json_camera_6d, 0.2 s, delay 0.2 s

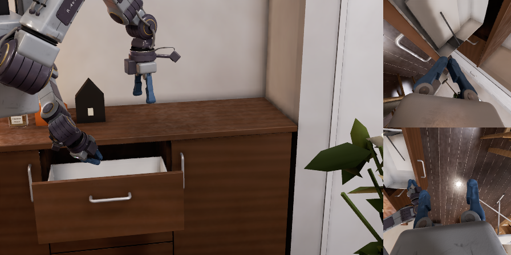R -124 -85 1377, 1 95 32, 48 28 -83, 72. L -292 97 1633, 41 53 74, 38 -84 39, 0. Base. Camera 1432, -1 -95 -33
{"right": {"position": [-0.124, -0.085, 1.377], "rotation": [0.880, -0.161, 0.448, 0.476, 0.282, -0.833], "gripper": 0.072}, "left": {"position": [-0.292, 0.097, 1.633], "rotation": [-0.828, -0.121, 0.547, 0.379, -0.840, 0.387], "gripper": 0.000}, "base": [0.000, 0.000, 0.000]}

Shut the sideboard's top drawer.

{"right": {"position": [-0.123, -0.085, 1.377], "rotation": [0.880, -0.161, 0.448, 0.476, 0.282, -0.833], "gripper": 0.072}, "left": {"position": [-0.252, 0.147, 1.580], "rotation": [-0.961, 0.049, 0.272, 0.082, -0.888, 0.452], "gripper": 0.000}, "base": [0.000, 0.000, 0.000]}
